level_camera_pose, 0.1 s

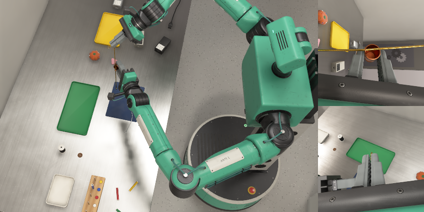R -87 1323 949, -73 60 -34, -43 -1 90, 3. L -69 1438 916, -42 15 89, 17 -95 25, 22. Camera 1686, 6 89 45, 100 -7 0
R478831487427560466457499590003 L483859479458515589517405525022

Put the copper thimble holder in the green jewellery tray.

R478834493427560467459500591006 L483860479458526587525411539016
